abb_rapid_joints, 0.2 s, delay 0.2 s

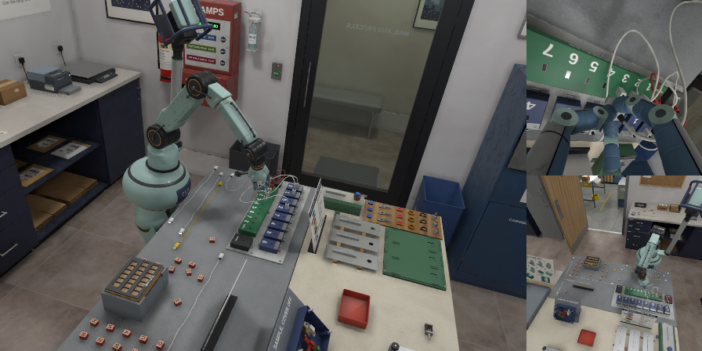R joints 15 28 99 25 56 -118, 493 -47 1025, 1 34 -94, 5 94 34, 5, tips 0 -5 142, 13 0 145, -13 2 146. Torso joints 315. Base. Camera 877 -1500 2023, -21 82 -53, 95 29 8
MoveAbsJ [15.2,27.6,99.0,25.2,56.2,-117.6], vmax, fine, tool0;
g_MoveTo 4.5;
Set_thumb [0.0,-5.2,142.2];
Set_index [12.7,-0.2,145.2];
Set_middle [-12.7,2.4,146.3];
Set_torso [314.8];
Set_base [0.0,0.0,0.0];

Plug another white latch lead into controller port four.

MoveAbsJ [15.7,36.7,96.2,36.0,55.7,-126.1], vmax, fine, tool0;
g_MoveTo 17.6;
Set_thumb [0.0,8.4,133.1];
Set_index [-17.0,-9.9,124.5];
Set_middle [18.8,-11.4,122.6];
